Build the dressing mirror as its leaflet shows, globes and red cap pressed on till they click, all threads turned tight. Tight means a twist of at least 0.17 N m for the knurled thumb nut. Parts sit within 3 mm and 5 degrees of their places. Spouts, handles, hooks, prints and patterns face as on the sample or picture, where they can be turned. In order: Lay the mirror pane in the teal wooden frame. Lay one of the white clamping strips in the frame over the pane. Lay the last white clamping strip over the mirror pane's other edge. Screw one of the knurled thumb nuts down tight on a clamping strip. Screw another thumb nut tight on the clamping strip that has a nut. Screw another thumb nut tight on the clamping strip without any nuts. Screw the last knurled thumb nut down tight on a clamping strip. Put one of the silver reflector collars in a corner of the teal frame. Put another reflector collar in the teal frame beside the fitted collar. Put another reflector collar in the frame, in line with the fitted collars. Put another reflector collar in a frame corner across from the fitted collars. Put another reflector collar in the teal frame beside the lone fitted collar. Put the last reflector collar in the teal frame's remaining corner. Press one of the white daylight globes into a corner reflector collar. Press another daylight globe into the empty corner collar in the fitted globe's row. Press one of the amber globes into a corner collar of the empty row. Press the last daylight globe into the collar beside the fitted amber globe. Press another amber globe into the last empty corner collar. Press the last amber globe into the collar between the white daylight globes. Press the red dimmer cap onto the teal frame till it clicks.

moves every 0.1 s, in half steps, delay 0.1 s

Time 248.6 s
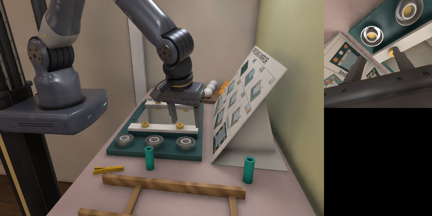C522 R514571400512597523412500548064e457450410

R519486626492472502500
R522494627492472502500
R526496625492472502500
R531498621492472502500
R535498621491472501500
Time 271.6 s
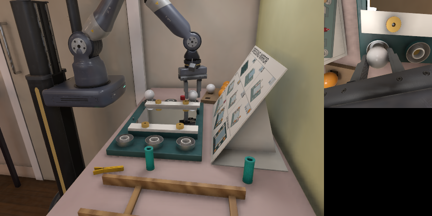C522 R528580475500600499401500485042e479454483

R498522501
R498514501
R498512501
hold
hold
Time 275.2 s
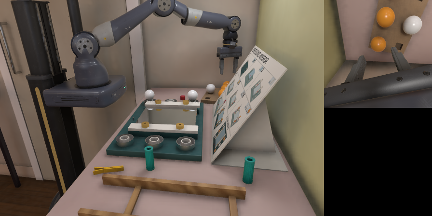C522 R580569525499600500401499485058e500485509

R499498498
hold
R497502499
R496516498
R495534496
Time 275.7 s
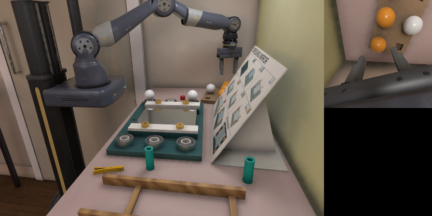C522 R580569525499600500401499485058e500486509

R497548495
R498554497
R498552497
R496540498
R497528499
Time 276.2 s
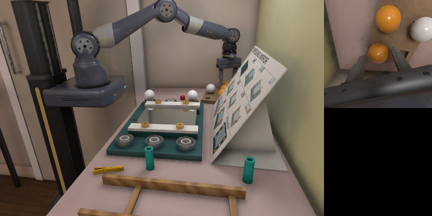C522 R579583524499600500401499485058e503491509

R497518499
hold
hold
R499498498
hold
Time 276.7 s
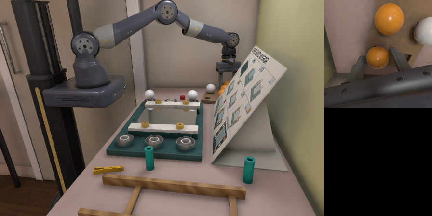C522 R579586524499600500401499485058e503493509

R499498498502500499460
R497496499502500499460
R497498499500502500460
R497498499500502500460
R499498498500500500490
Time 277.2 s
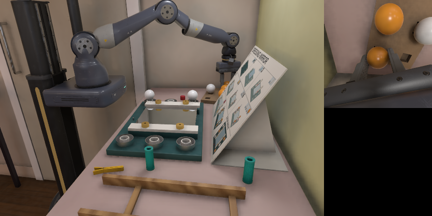C522 R579586524499600500401499486043e503493509

R499498498500498500490
R497494499500500500490
R497476499
R497454499
R499430498
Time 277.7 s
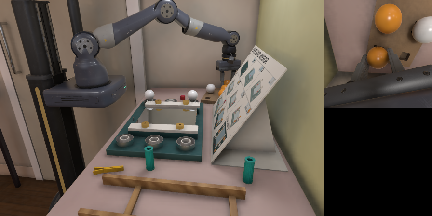C522 R579583524499600500401499486041e503492509

R497410499
R488394500
R475390501
R443422487
R411464467
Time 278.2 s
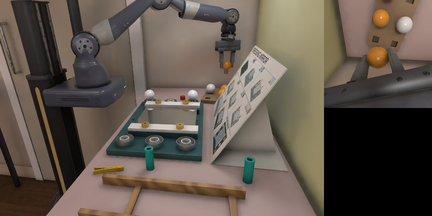C522 R576558524500600500401500486041e497479508

R400490441
R406496421
R411500409
R411500406
R413500405
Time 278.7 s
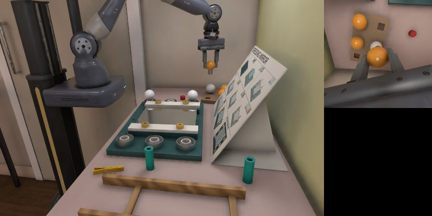C522 R551556505500600501401500486041e480455500

R416500403
R419498404
R416498403
R416498403
R419500404
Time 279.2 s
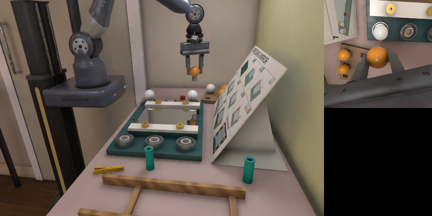C522 R529556480500600501401500486041e466444488

R418500402
R418500402
R419498404
R416498403
R419498404
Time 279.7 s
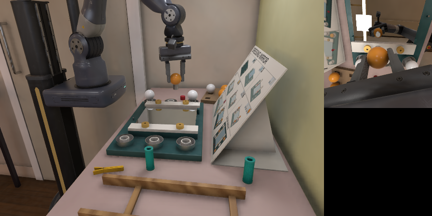C522 R508556453500600501401500486041e454439478

R418500402
R419500404
R420500406
R423500406497500502500
R426500411
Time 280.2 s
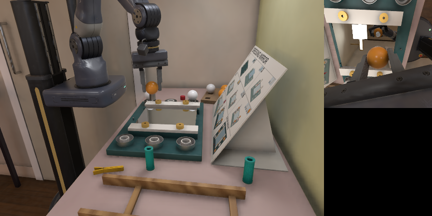C522 R488556430500600501401501486041e444437469

R433504419
R441508428
R449512435
R456516445
R462524455
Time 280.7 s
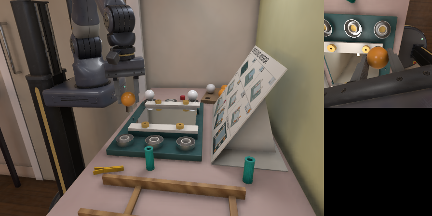C522 R470559408500600500401500486041e439440459

R471530466
R483532480
R494530490
R498524497
R500516500
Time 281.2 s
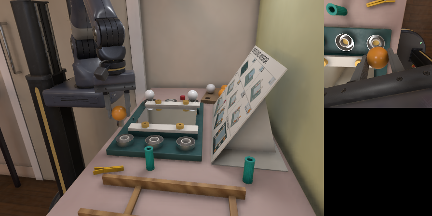C522 R465567401500600500401500486041e439444451

R499508503
hold
hold
R500498500
R500502500
R504516500
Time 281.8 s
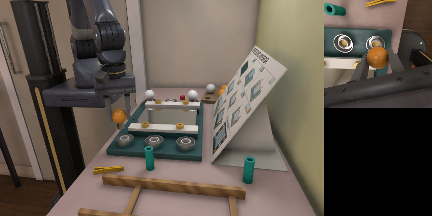C522 R465568401500600500401500486041e440445450

R509530499
R507534500
R503530501
R500524500
R500520500
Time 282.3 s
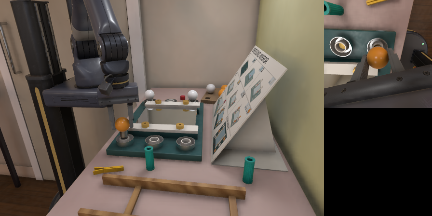C522 R466576401500600500401500486041e443448445

R500518500502498499500
R498520501
R500522500
R499524503
R499528503
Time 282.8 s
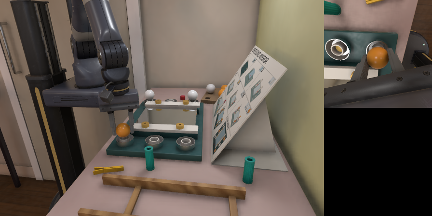C522 R466580401500600501401500485041e444451442

R499534503
hold
R498532501
R498522501
R498514501
R498512501
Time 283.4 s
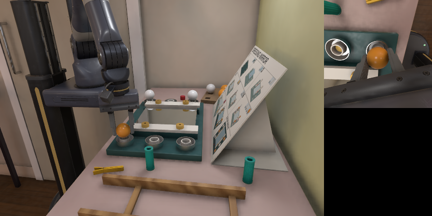C522 R466580401500600500401500485041e444451442

hold
hold
R498504501
R497498499
R497496499
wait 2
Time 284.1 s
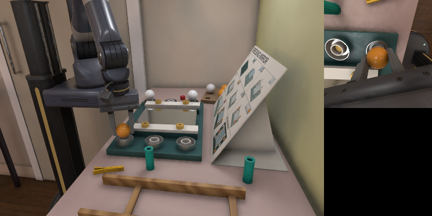C522 R466580401500600501401501485041e444451442

R498498501500500500500
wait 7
R498498501500500500516
hold
hold
hold
R500496500
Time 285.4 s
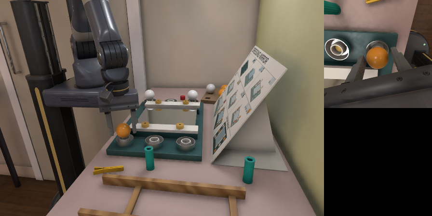C522 R466580401500600501401501485057e444451442

R500474500
R498450501
R493428509498500501500
R494424525
R505446562
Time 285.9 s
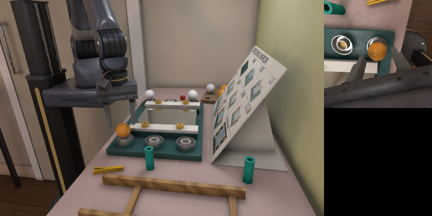C522 R465571401500600500401500485057e441446448

R523478593500498500500
R549492606500496500500
R569498603502496499500
R579500597502496499500
R583500595502494499500
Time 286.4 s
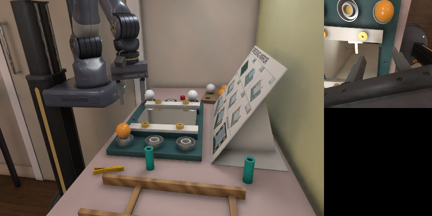C522 R474563424500600500401500483057e441438465

R585500596
R587500595502496499500
R589502594502496499500
R589500594502496499500
R590500596502496499500
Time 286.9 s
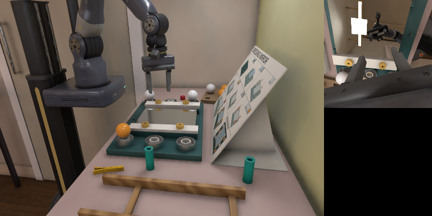C522 R496563449500600500402500479057e451438475

R589500594502496499500
R588500592502496499500
R589500594502494499500
R587500590
R588500592502496499500
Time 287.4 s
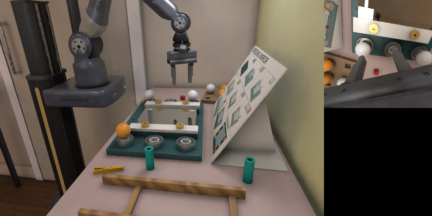C522 R519563475499600500403499475057e463443485

R582500586502496499500
R577500582502496499500
R571500576501496497500
R562500568
R555502560500498500500
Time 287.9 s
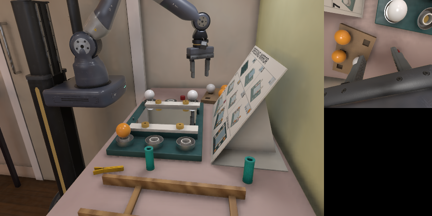C522 R541563498499600500404499471057e476451495

R551504554500496500500
R544506546
R534508538
R525512527
R518516519502498499500
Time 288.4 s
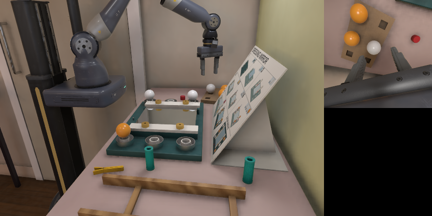C522 R554565512499600500405499469057e484459502

R509516511
R502512503
hold
R496500498
hold
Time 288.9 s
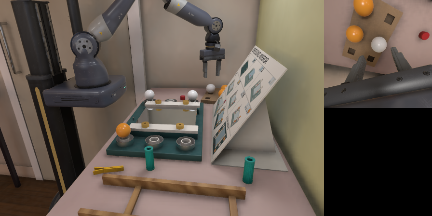C522 R557569515499600500405500468057e487463504

hold
R496516498
R495536496
R495552496
R496554498
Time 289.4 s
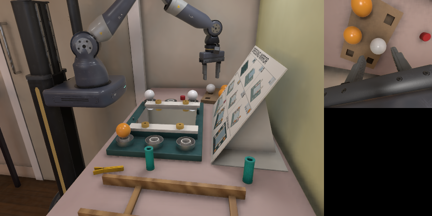C522 R556572515499600500405500468057e488464504

R496550498
R497540499
R499528498
R499518498
R499508498
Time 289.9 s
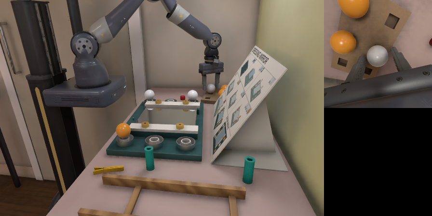C522 R556585515499600500405500468057e493471504

R497500499
hold
hold
R497498499500500500460
R497498499500500500460
R499498498500500500460
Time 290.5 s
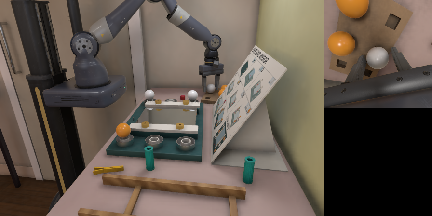C522 R556586515500600500405500468056e493471505

R499498498500500500460
R497498499500500500490
R497498499500500500490
R497494499500500500490
R499476498
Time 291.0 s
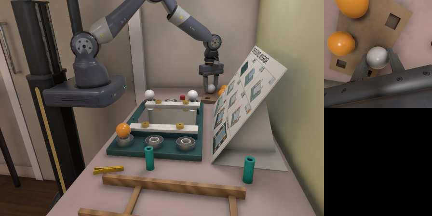C522 R556586515499600500405499468042e493471505

R499450498
R497424499
R495406499
R484392500
R467392496500502500500
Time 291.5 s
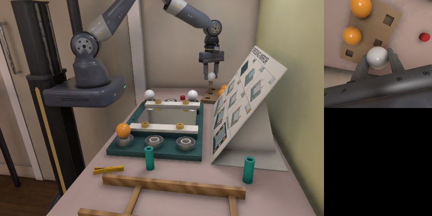C522 R556569515500600500405500468041e488463504

R439428469500506500500
R419472434500510500500
R419496407500514500500
R428498391500514500500
R436500385501514502500
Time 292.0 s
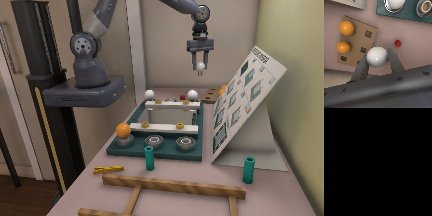C522 R539556500500600500403500476041e472448497

R436500382499514503500
R438500381498514501500
R441500382498516501500
R444498382498516501500
R443498381498514501500
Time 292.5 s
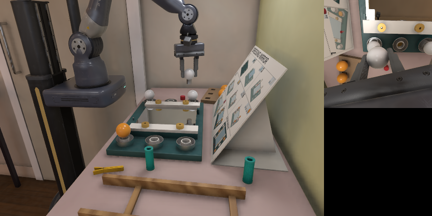C522 R523557468499600501400499490041e462442484

R443498381498514501500
R443500381498514501500
R444500382498514501500
R443500381499514498500
R445500384499514498500
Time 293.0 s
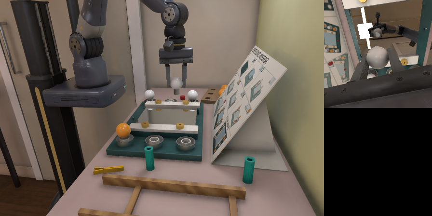C522 R508556436499600501400499503041e455441471

R446500390498514501500
R451502399498512501500
R455506408498510501500
R462512420498510501500
R467518429498510501500
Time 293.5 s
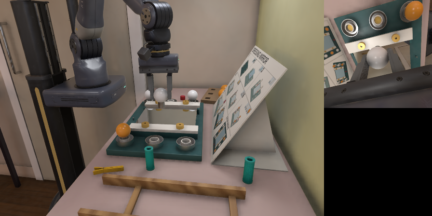C522 R495557409500600501401500515041e451444458

R473524444
R479530457500504500500
R486534473500504500500
R493534488
R498526497
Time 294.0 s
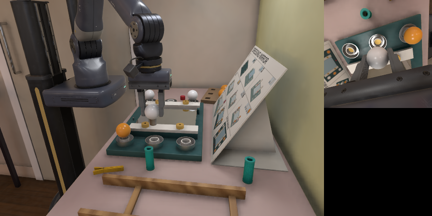C522 R490565396500600501402499520041e451450448

R498518501
hold
hold
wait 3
R501500502
R502500503
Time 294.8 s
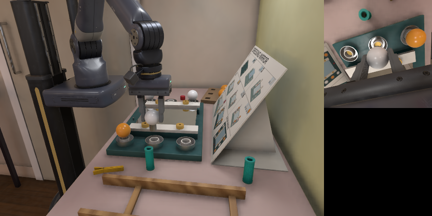C522 R489569396500600500402500520041e453452446

hold
hold
hold
R498516501
R499532503
R499536503
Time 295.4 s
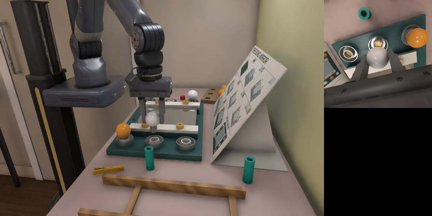C522 R490570397500600500402500520041e453453445

R499528503
R498524501
R498520501
R498518501
R498520501
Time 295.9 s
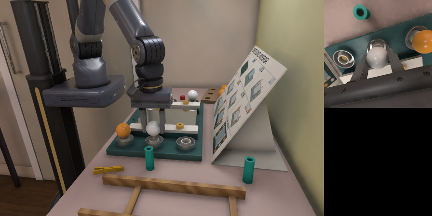C522 R490578397500600500402499520042e456456442

R500522500
R500524500
R501532502
R499536503
R499538503
